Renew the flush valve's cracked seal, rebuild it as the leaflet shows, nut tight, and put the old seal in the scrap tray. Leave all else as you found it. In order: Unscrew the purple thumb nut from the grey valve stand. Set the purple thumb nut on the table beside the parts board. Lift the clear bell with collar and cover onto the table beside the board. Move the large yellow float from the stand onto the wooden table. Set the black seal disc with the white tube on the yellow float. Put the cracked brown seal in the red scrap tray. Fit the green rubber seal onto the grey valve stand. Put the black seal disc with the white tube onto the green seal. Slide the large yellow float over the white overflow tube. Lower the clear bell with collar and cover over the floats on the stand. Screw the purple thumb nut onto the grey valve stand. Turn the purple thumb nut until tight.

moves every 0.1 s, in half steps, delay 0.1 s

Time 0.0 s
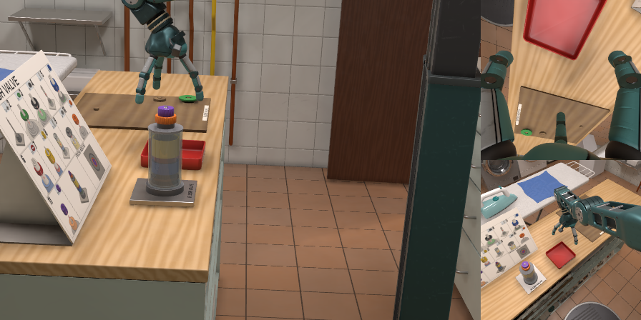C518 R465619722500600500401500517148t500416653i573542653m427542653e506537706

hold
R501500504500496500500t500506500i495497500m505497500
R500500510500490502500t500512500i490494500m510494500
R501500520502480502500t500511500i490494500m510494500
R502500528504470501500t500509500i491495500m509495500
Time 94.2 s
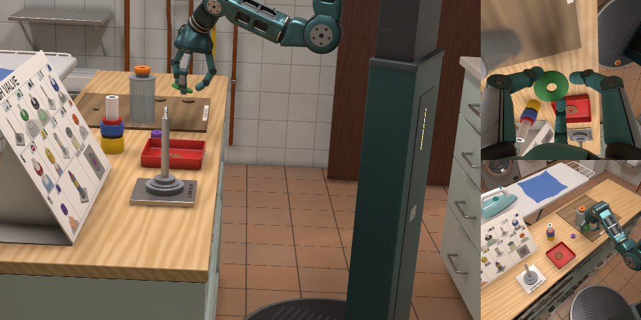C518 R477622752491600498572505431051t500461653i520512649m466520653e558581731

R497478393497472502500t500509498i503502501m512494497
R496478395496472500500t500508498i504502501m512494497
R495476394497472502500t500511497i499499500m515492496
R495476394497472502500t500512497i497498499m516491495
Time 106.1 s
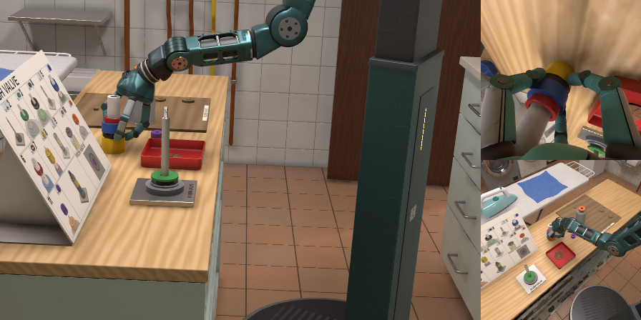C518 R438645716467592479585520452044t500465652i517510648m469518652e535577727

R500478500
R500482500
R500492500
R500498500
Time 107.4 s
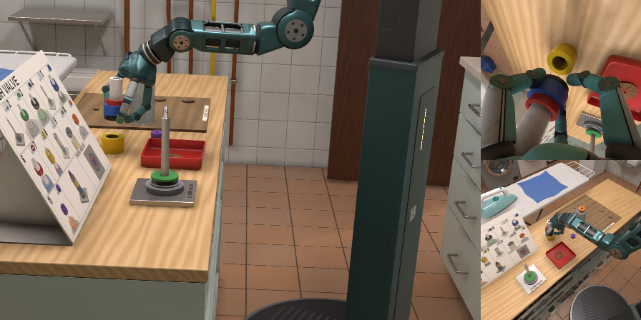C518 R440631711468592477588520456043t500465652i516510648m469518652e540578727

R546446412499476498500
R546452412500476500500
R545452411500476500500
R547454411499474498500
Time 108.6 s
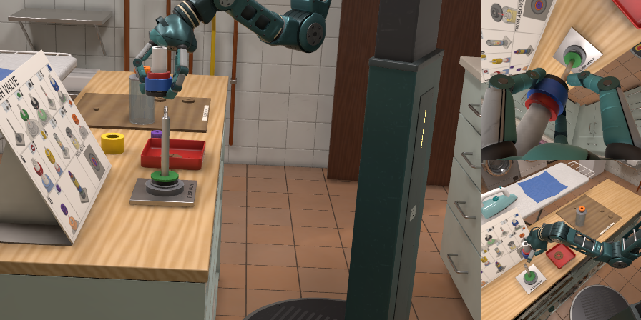C518 R470602655483592465598520506043t500465652i516510648m469518652e543578716

R512502474
hold
hold
hold
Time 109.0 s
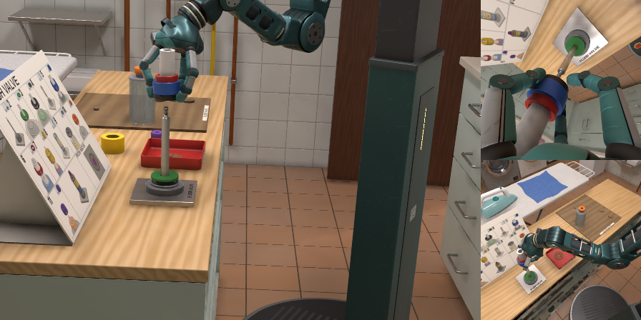C518 R473602648486592464597520512043t500465652i516510648m469518652e543577713

hold
R500518500498498501500
R499534498
R499546498
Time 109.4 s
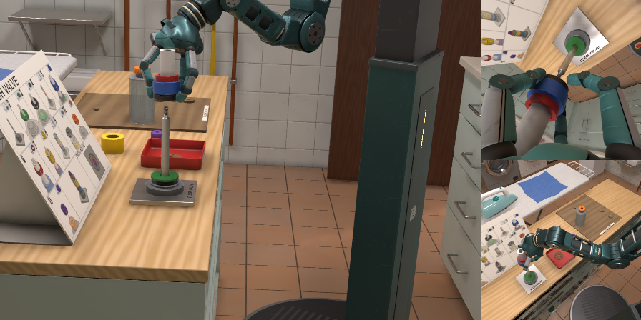C518 R473603648486592463597520512043t500465652i516510648m469518652e543577714

R499546498
R500538500
R501524502
hold
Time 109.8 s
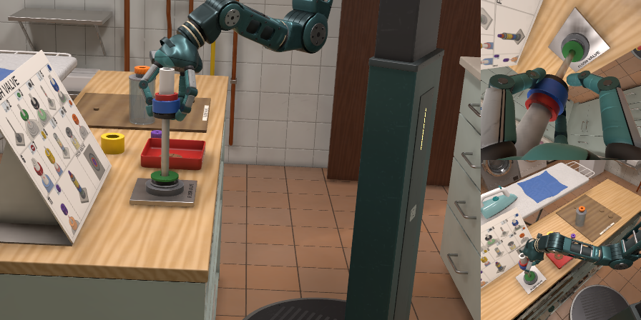C518 R473612648486592463597520513043t500465652i516510648m469518652e545578716

R500502500
hold
hold
R500518500t500511497i501500501m513492497
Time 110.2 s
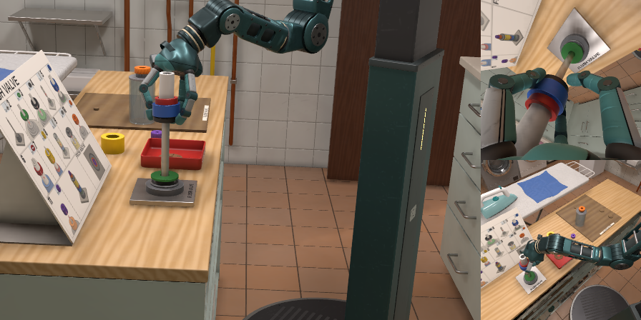C518 R473613648486592463597520512043t500465652i516510648m469518652e545578716

R500538500t500510497i502501501m512493497
R501558502t500509497i503501501m512493497
R501568502t500508498m511493497
R501576502i502501501
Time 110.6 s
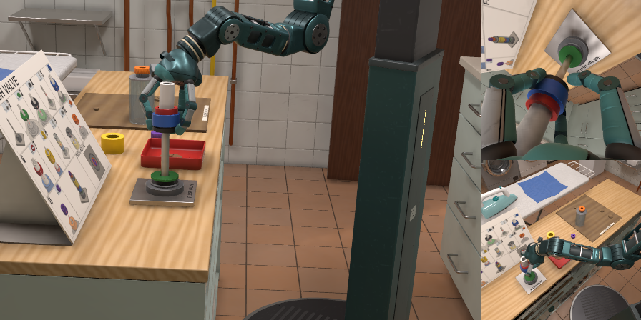C518 R473620648486592463597520513045t500466652i518510649m468518652e546578717

R500578500m511494497
R500572500t500508498
R500560500i501501500
R500542500
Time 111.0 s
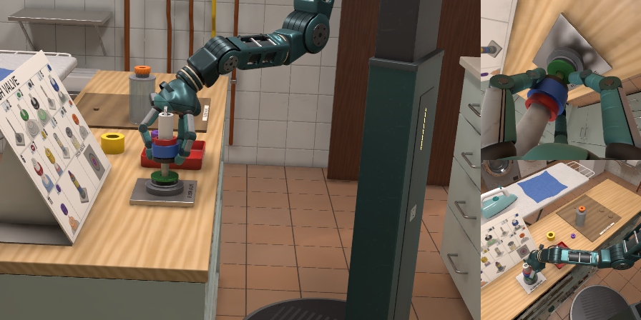C518 R473636648486592463597520513046t500465652i520511650m468518652e546578716

R500526500
R501512502
hold
R501502502
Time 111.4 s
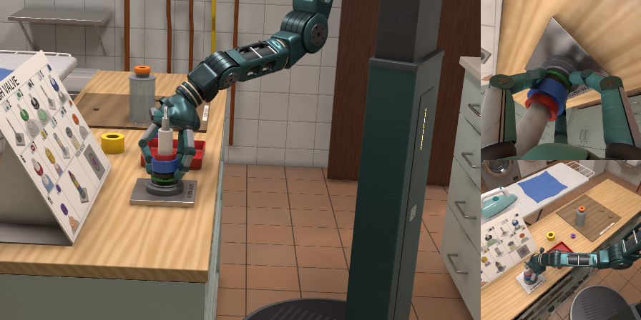C518 R473643648486592463597520513047t500465652i520512649m468518652e545578716

hold
Rt500506498m508496498
Rt500502500m503499500
Rt500499500m499500500
Rt500499500i501501500m499501500
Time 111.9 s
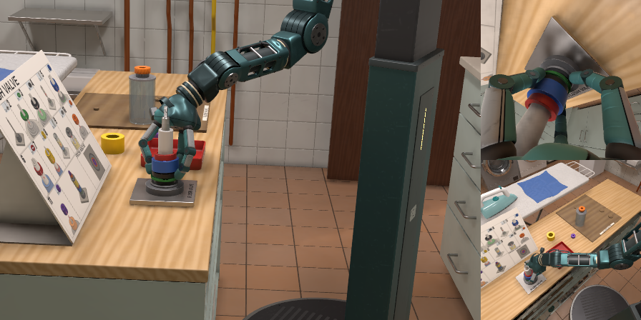C518 R473643648486592463597520512048t500464652i521512649m468519652e545578716

Rt500498500i502501500m498501500
Rt500498500i503502500m498501500
Rt500494500i508504501m495503500
Rt500489500i515509502m491505500
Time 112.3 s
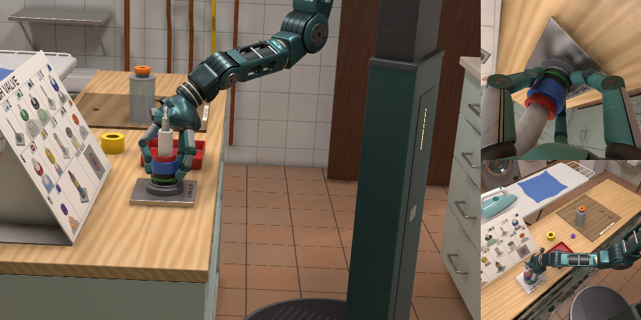C518 R473643648486592463597520512053t500462652i523513650m465520652e545578716

Ri515509503
Rt500496500i517510503m497502500
Rt500501500i517510503m501499500
Ri506503500
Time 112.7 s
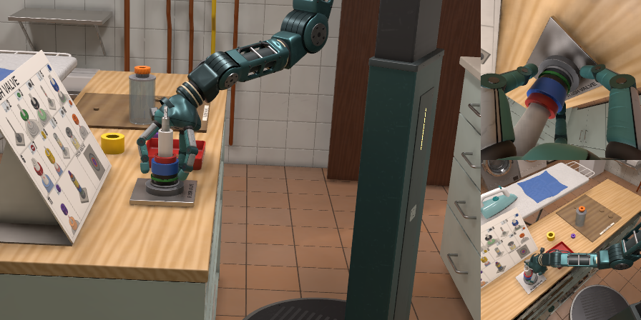C518 R473643648486592463597520512077t500452652i539522652m458524652e545578716

R500496500t500501500i499500500
R500482500
R500466500
R501452506
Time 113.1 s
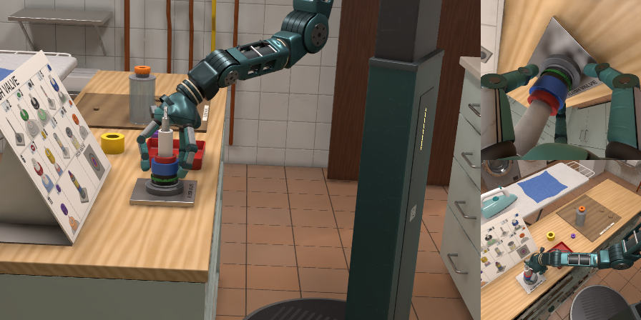C518 R473641648486592463597520512077t500454652i541524653m460523653e545578716

R507448519
R519458547
R525472574503502498500
R515484589507510496500
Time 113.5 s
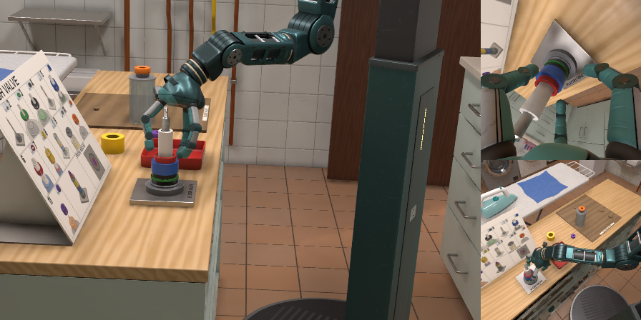C518 R476631655486592463597520512076t500454652i540523653m460523653e549579720

R496492588512518493500
R469500586515524491500
R447506583518528492500
R433510579516528493500
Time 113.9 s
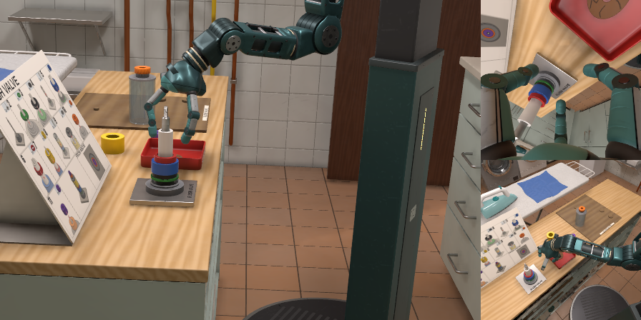C518 R473630673486595473599515500076t500454652i540523653m460523653e554580726

R427512576515528491500
R422512576514528489500
R421512575514528489500
R421514575514528489500
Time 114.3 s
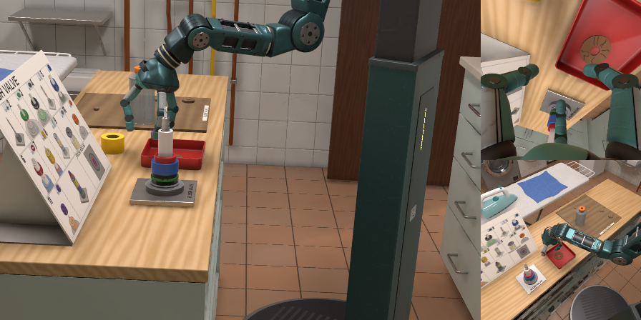C518 R458633690489598486598508482076t500454652i540523653m460523653e543579722

R420516573513528490500
R421516575512528488500
R425516573512528488500
R440514559509522492500
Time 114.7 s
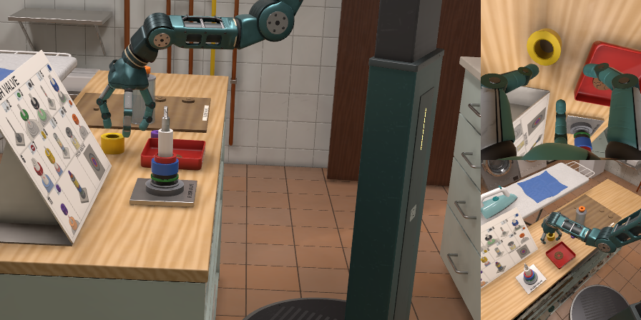C518 R441636706496600496593502463076t500454652i540523653m460523653e526573720

R458512539506514494500
R482508520
R494502506503502501500
hold
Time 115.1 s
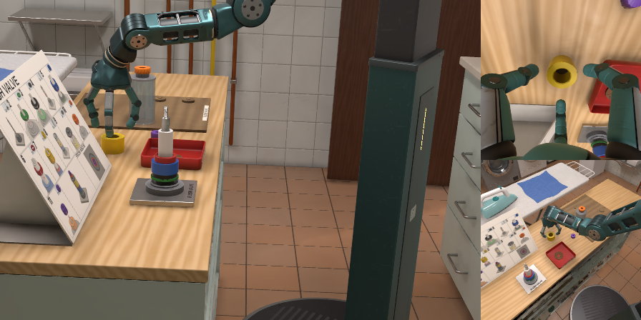C518 R434639713500600499589499454076t500454652i540523653m460523653e512565719

hold
R502520499t500502500i498499500m502499500
R502538499t500504499i495497499m505497499
R501546497t500502500i498499500m502499500
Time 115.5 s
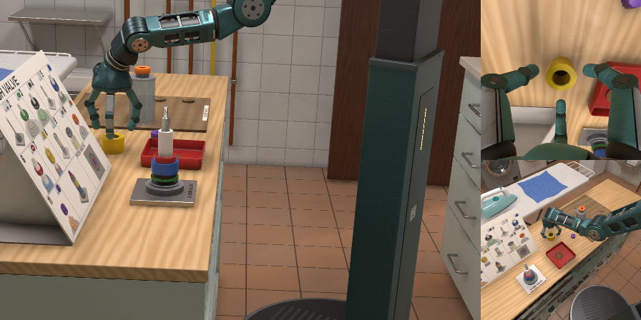C518 R434641713500600500589500454074t500455652i540523653m461523653e512565719

R499538498
R500524500
hold
hold
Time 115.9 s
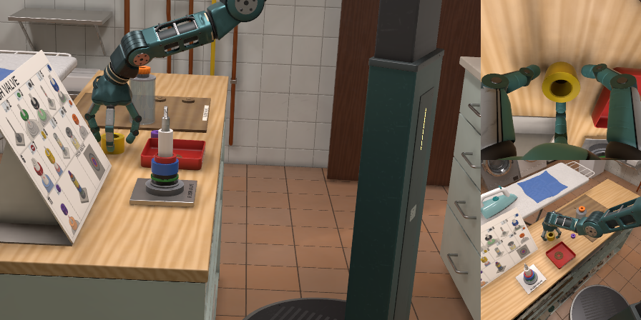C518 R434648713500600500589500454071t500456652i538522653m462522652e508562718

hold
Rt500503500i498499500m502499500
Rt500508500i493496500m507496500
Rt500512500i490494500m510494500
Rt500512500i489494500m511494500
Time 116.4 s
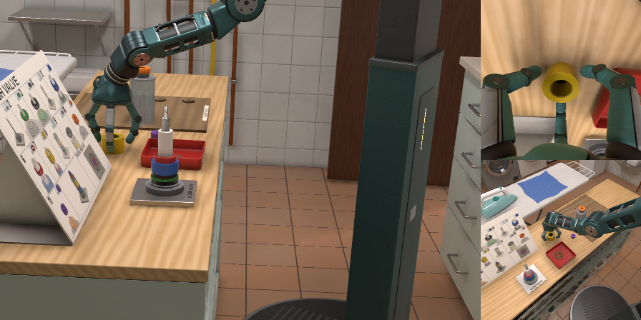C518 R434648713500600500589500454066t500459652i536521653m464521653e508562718

Rt500505500i496498500m504498500
Rt500503499i495497498m505497498
Rt500506497i491495496m509495496
Rt500508497i489493496m511494496
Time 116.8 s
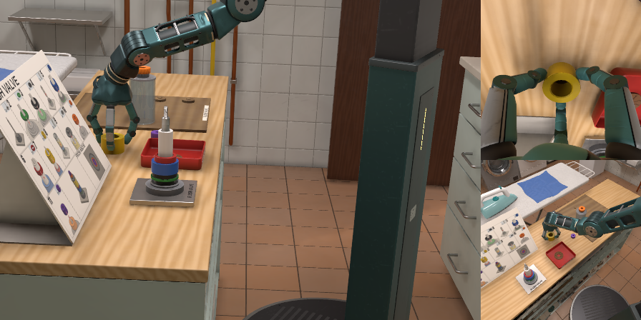C518 R434648713500600500589500454051t500467653i530517653m471517653e508562718

R500496500
R500482500
R503466498
R519446484499494498500
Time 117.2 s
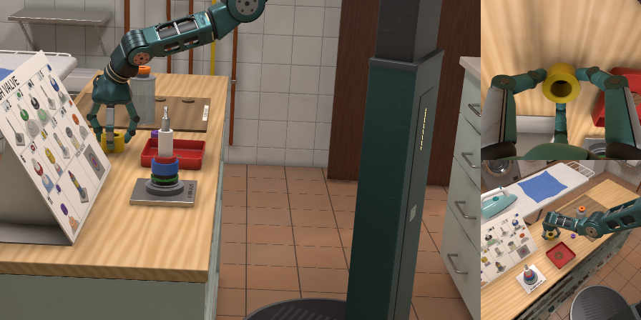C518 R434646713500600500589500454050t500467652i529517652m471517652e509563718

R535430465499490498500
R551426449500484500500
R561432438502482499500
R562438433502480499500
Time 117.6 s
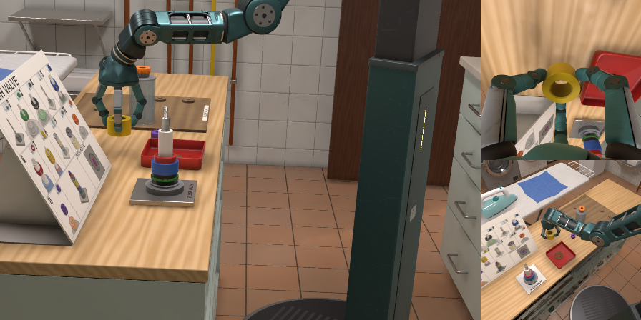C518 R440633707499600499592500460050t500467652i529517652m471517652e520570718

R560440429499480498500
R557442427499480498500
R552442423499478498500
R546440417501478497500
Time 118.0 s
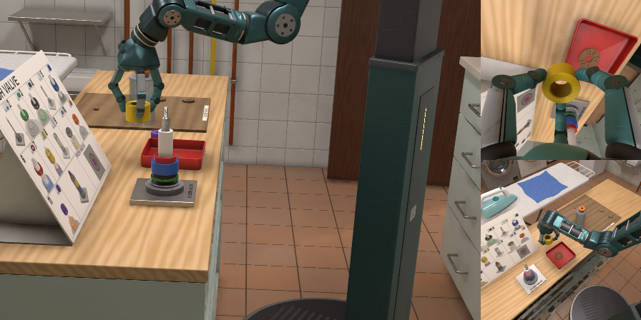C518 R453621693499600500596501473050t500467652i529517652m471517652e529573716

R541438415501478497500
R532438413499478498500
R527442412499478498500
R524442407499478498500
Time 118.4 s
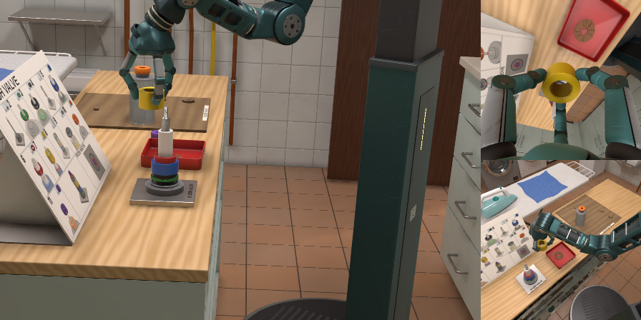C518 R462608675500600500599500489050t500467652i529517652m471517652e530572709

R524446407499478498500
R527456405500476500500
R531466407500476500500
R530482424500482500500
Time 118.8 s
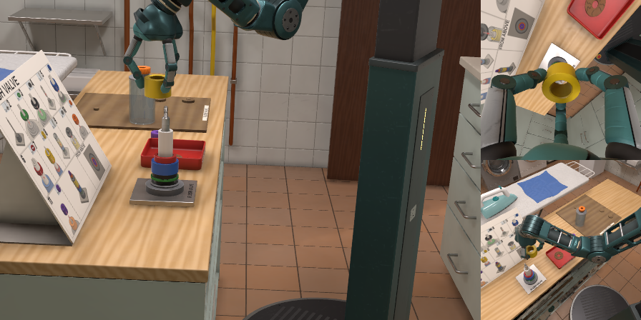C518 R467597656500600500600500506050t500467652i529517652m471517652e528567698

R523494449499488498500
R512502477
R503500493
R500500500498498501500
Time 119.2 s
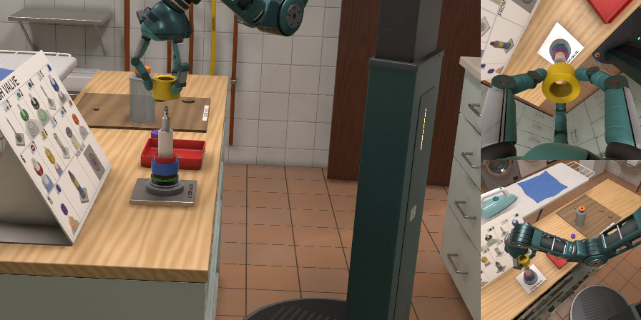C518 R472595644501600501599499515050t500467652i529517652m471517652e528565692

hold
hold
R500516500
R498532501500502500500
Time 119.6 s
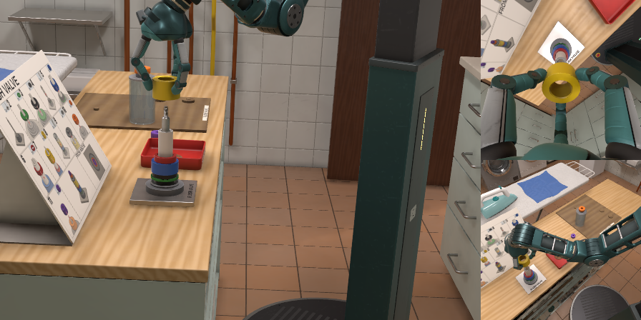C518 R472595644500600500599500516050t500467652i529517652m471517652e528565693

R499548503
R501554502
R500560500
R500560500
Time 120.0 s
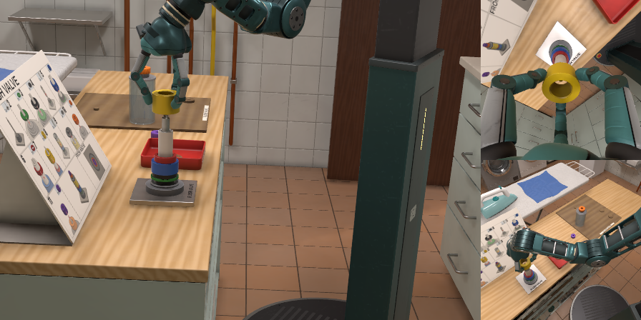C518 R472604644500600500599500515050t500467652i529517652m471517652e530567695

R500564500
R500566500
R500560500
R501548502
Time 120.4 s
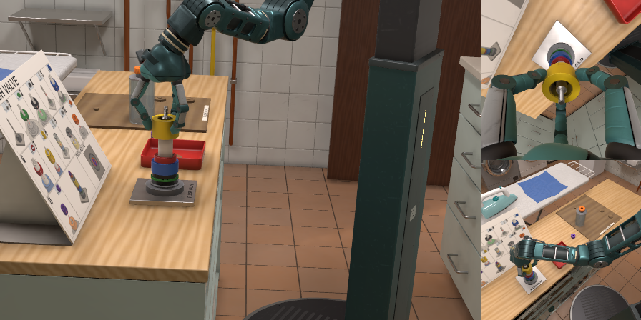C518 R472617644500600500599500515050t500467652i529517652m471517652e531568696

R501532502
R500520500
R500510500
Ri491493497m509493497
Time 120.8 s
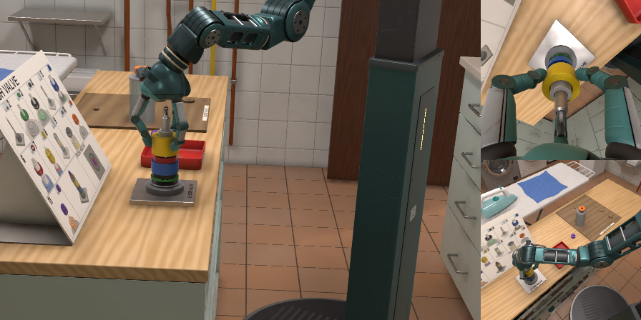C518 R472625644500600500599500515050t500467652i529517652m471517652e532569697

Ri491493497m509493497
Ri491493497m509493497
Rt500506499i493495498m507495498
Rt500502499i498498499m502498499
Rt500499500i501500500m499500500
Rt500499500i501501500m499501500
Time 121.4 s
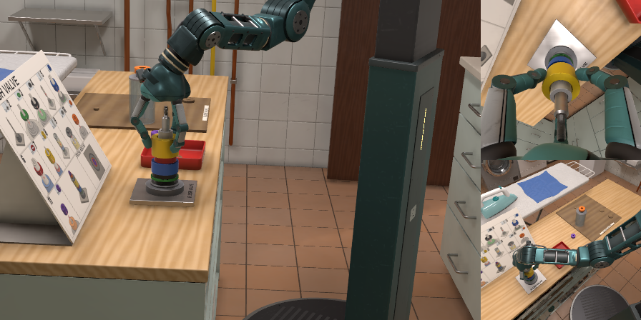C518 R472625644500600500599500515050t500467652i529517652m471517652e532569697

Rt500498500i501501500m499501500
Rt500498500i502501500m498501500
Rt500494500i505503500m495503500
Rt500489500i509505500m491505500
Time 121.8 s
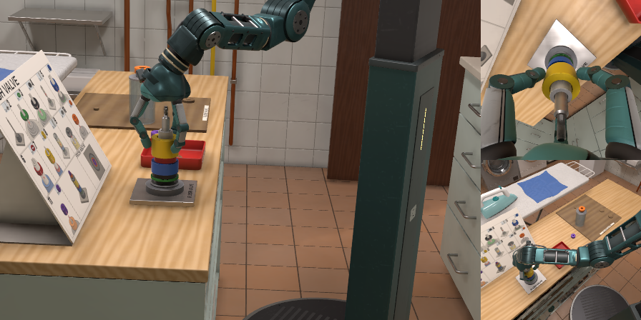C518 R472625644500600500599500515056t500464652i532518652m469518652e532569697

Rt500485500i513507500m487507500
hold
hold
hold
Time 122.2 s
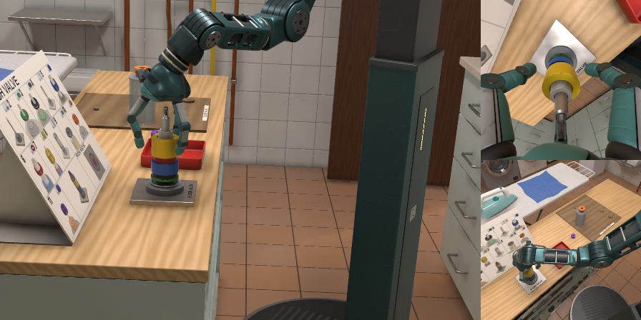C518 R472625644500600500599500515084t500449652i544525652m457525652e532569697

R500498500
R500480500
R500456500
R500424500
R500402500
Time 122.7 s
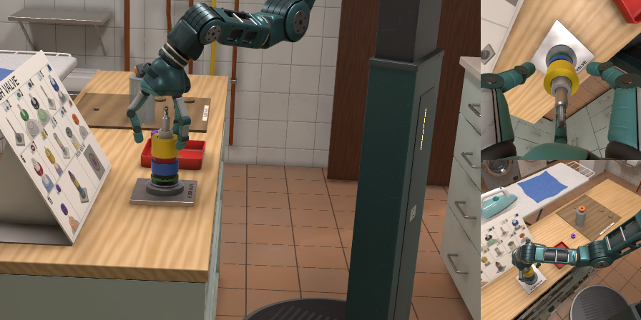C518 R472621644500600500599500515087t500448652i545526652m455526652e532569697

R500398500
R500412507
R495436531502508499500
R487460561502516499500
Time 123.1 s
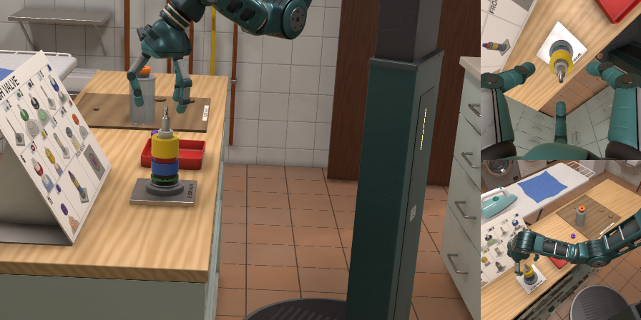C518 R472602645500600499599501516087t500448652i545526652m455526652e530567695

R480482588502522499500
R479496606499526498500
R478504611500528500500
R477508614502528499500
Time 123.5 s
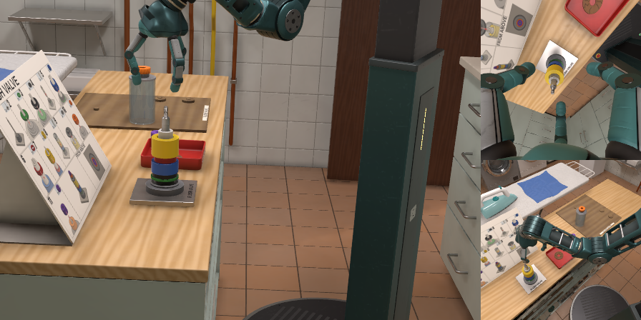C518 R468596661500600499600500501087t500448652i545526652m455526652e529569701

R478512611502528499500
R478512611502528499500
R478512611502528499500
R476512612501528502500
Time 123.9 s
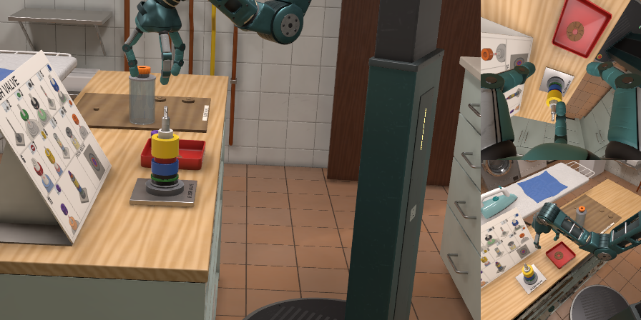C518 R463598684500600499598500481087t500448652i545526652m455526652e530573711

R477512611501528502500
R477512611502528499500
R476510609502528499500
R478512611503528501500
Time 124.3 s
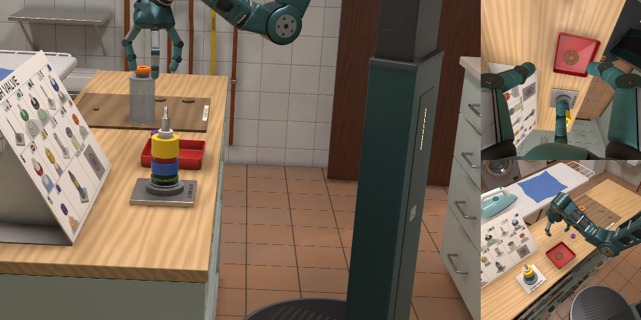C518 R459601708500600499592499461087t500448652i545526652m455526652e530574720

R478512611501528502500
R478512611501528502500
R476510612503528501500
R477512611502528499500
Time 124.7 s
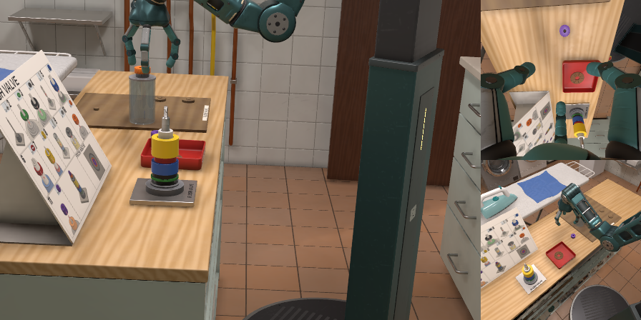C518 R454603731500600499582499443087t500448652i545526652m455526652e528574727

R476512609500528500500
R478512611501528502500
R476512609503528501500
R479514606503526501500
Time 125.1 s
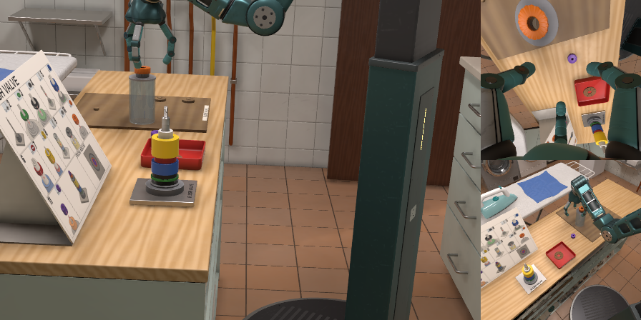C518 R449606754500600499569499428087t500448652i545526652m455526652e522572735

R483514585501520502500
R488512558501514502500
R494506529
hold
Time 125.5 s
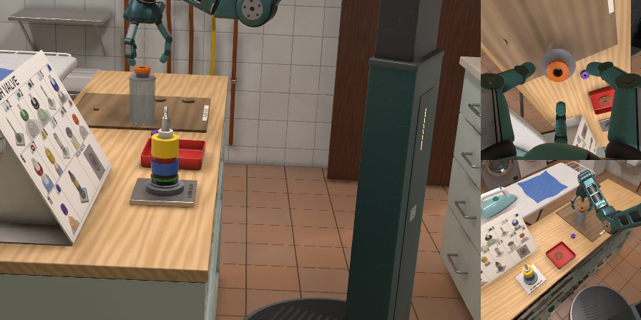C518 R445609772500600499558499418087t500448652i545526652m455526652e517568742

hold
hold
R499512498
R499528498
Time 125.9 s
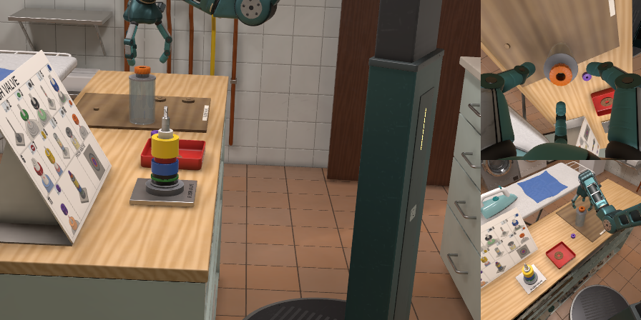C518 R445609773500600500557500418087t500448652i545526652m455526652e517568742

R500550500
R500564500
R502568499500502500500
R502562499
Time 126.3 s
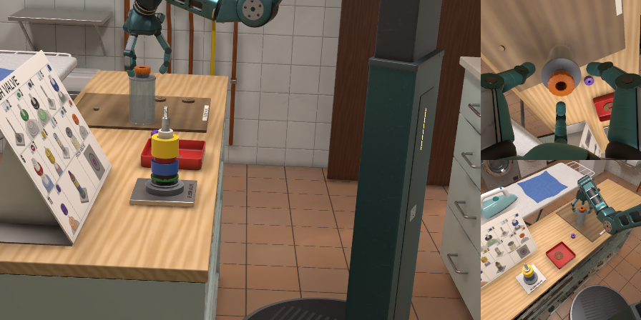C518 R445618773500600500557500418087t500448652i545526652m455526652e518569742

R500548500
R500532500
R500516500
hold
